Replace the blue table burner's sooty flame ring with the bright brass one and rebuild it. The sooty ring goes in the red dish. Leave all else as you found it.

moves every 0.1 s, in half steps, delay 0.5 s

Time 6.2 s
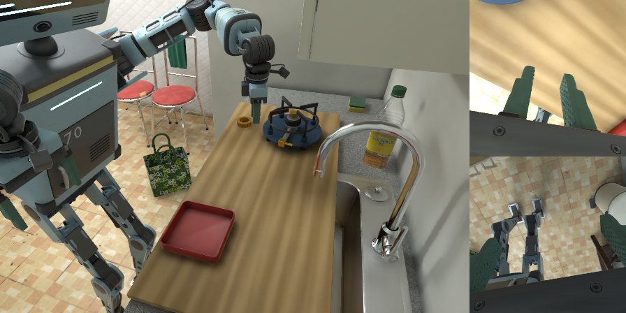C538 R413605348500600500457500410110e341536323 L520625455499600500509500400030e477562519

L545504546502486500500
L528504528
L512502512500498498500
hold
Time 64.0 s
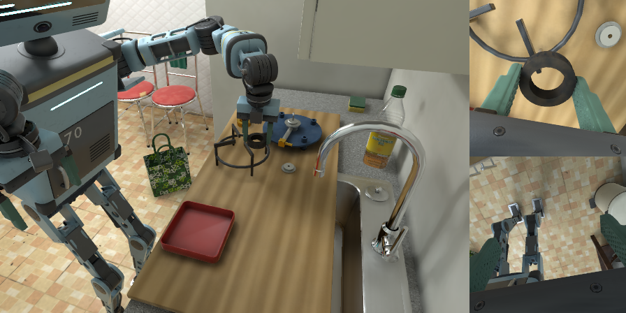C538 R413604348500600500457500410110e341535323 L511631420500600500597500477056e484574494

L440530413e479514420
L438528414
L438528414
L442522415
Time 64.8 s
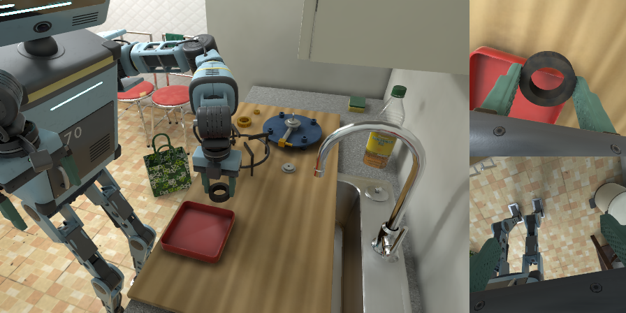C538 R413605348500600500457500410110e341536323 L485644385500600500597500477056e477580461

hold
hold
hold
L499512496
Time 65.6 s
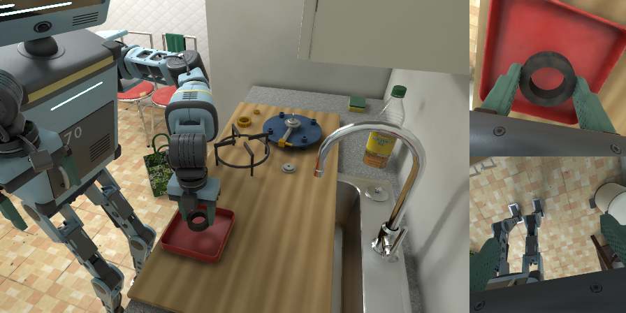C538 R413605348500600500457500410110e341536323 L475648371500600500597500477056e469584448

L500516500500500500516
hold
hold
hold
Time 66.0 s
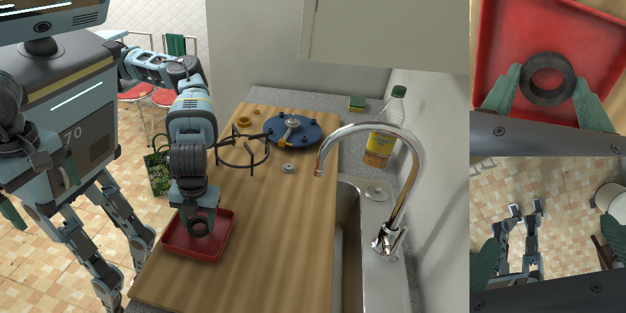C538 R413605348500600500457500410110e341536323 L475656370500600500597500477056e468588446

hold
hold
L500488500
L500474500
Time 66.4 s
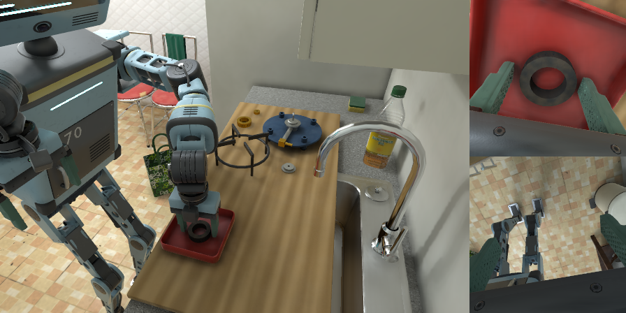C538 R413605348500600500457500410110e341536323 L475658370500600500597500477072e468589446

L500464500
L500462502
L504462514
L508462531
L516466560
L524468586
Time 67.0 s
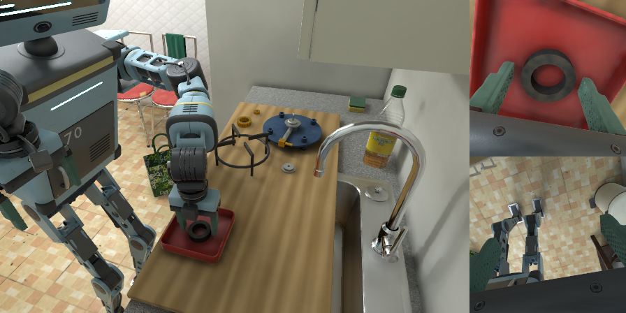C538 R413605348500600500457500410110e341536323 L475654370500600500597500477072e469587446

L528472599e542462599
L529474605
L529476605
L529480605
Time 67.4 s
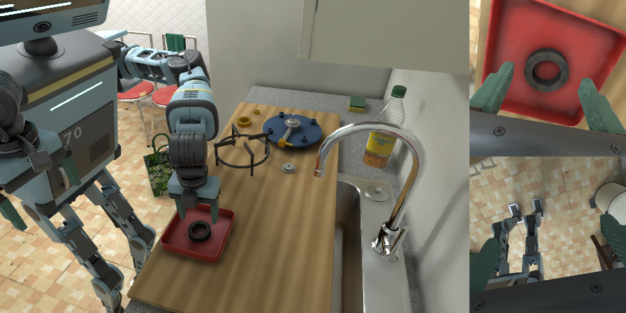C538 R413605348500600500457500410110e341536323 L476646375500600500597500477072e473581454

L529482607
L529482607
L527486605
L527490605e496496600
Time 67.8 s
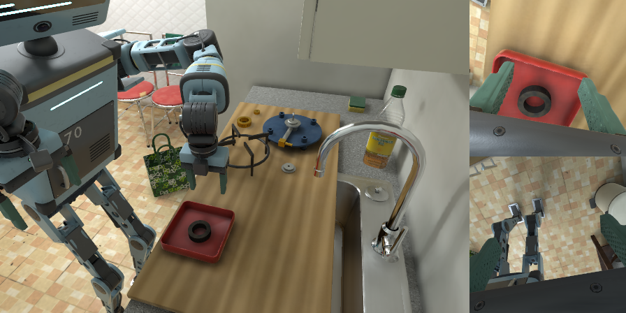C538 R413605348500600500457500410110e341536323 L483639400500600500597500477072e481574477

L529492605e488496603
L527494605e483502597
L527496605
L527500605
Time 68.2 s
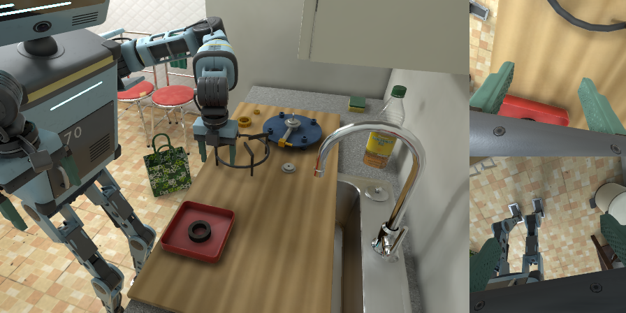C538 R413605348500600500457500410110e341536323 L489636420500600500597500477072e484573500

L529502605
L529504605
L527506605
L527508605e458516573
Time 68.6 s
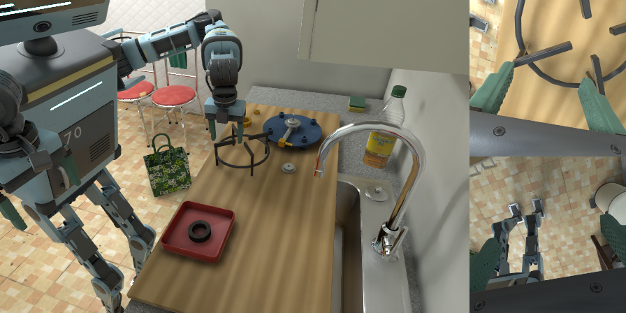C538 R413605348500600500457500410110e341535323 L495634446500600499597500477072e480573522

L527512605
L526514603
L526520601502500502500
L523524596
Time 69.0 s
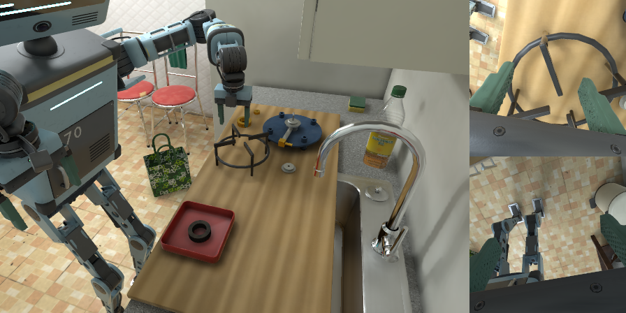C538 R413605348500600500457500410110e341535323 L501635466500600499597500477072e472578541

L518528570
L510532543
L504538518
L503544504
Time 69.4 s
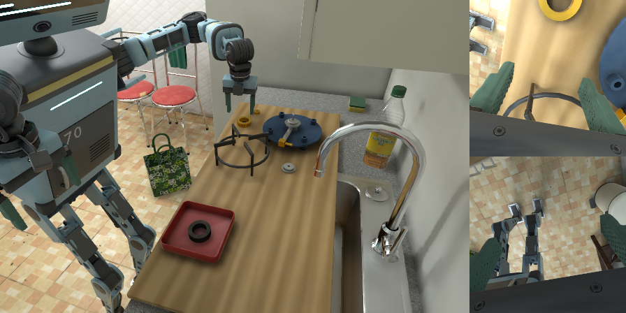C538 R413605348500600500457500410110e341536323 L507638489500600499597500477072e462584555

L500542500
L500536500
L500520500
L500506500
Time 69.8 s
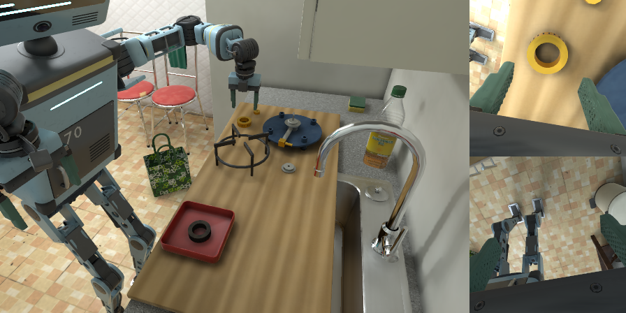C538 R413605348500600500457500410110e341535323 L510644503500600500597500477072e458587560

hold
hold
L498518498
L496532499
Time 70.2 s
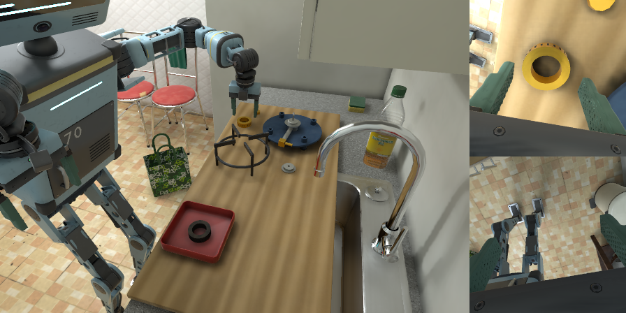C538 R413605348500600500457500410110e341535323 L510653503499600500597501477072e458589559

L498530500500502500500
L500520500500504500460
L500510500500502500460
L500502500500498500460
L500500500500496500490e500492500
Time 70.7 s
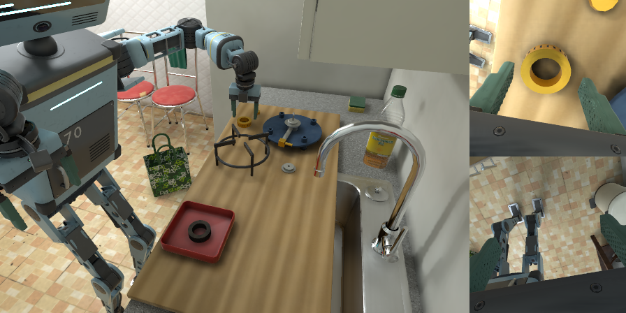C538 R413605348500600500457500410110e341535323 L510655503500600500597500477072e459590559

L500500500500498500490
L500500500500500500490
hold
hold
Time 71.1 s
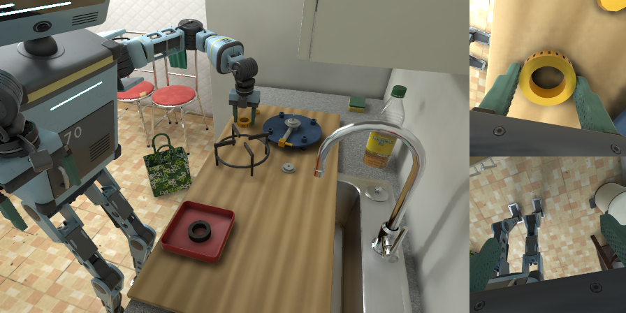C538 R413605348500600500457500410110e341535323 L510659503500600500597500476057e459590559

hold
L500488500
L500476500
L500460500
L500448500
L500440498
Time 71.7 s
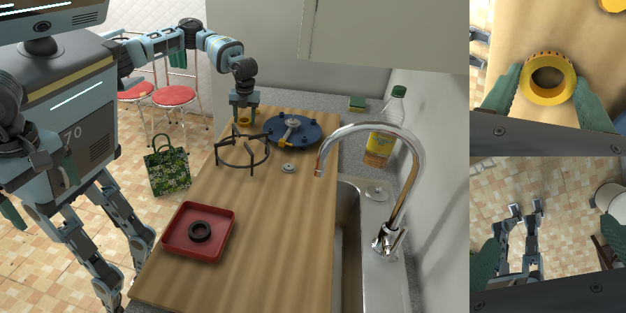C538 R413605348500600500457500410110e341535323 L510659503500600500597500477057e459589559

L502442498
L511446494
L526452486
L551460473
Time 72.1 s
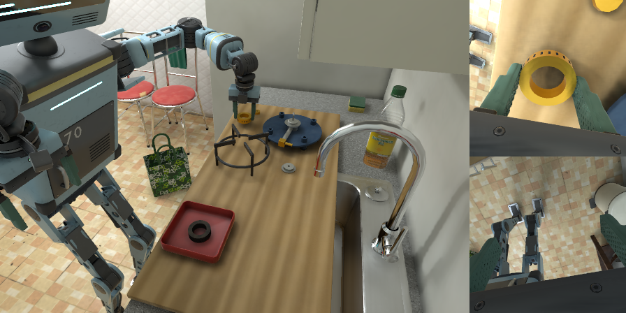C538 R413605348500600500457500410110e341535323 L510651503500600500597500477057e458588560

L573466462e549468443
L583474456e553468430
L589476455e555478420
L587482456e553486414
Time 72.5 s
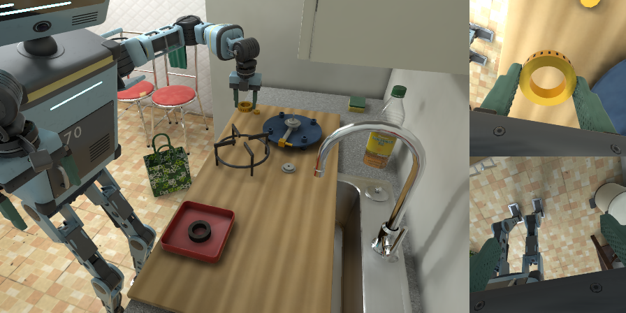C538 R413604348500600500457500410110e341535323 L514638501500600500597500477057e460585558

L586488454e548488407
L584492454e547496399
L579498459e536502398
L559502472
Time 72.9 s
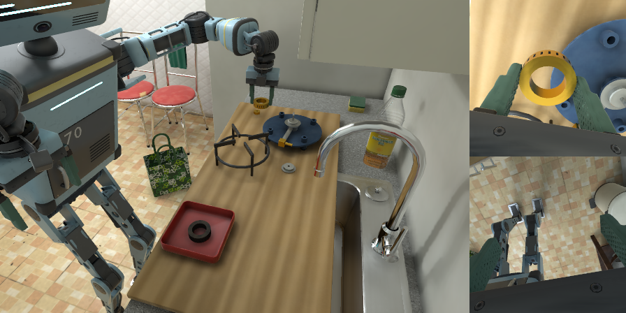C538 R413605348500600500457500410110e341535323 L533633491499600500597501477057e472579543

L536502483
L515502494
hold
hold
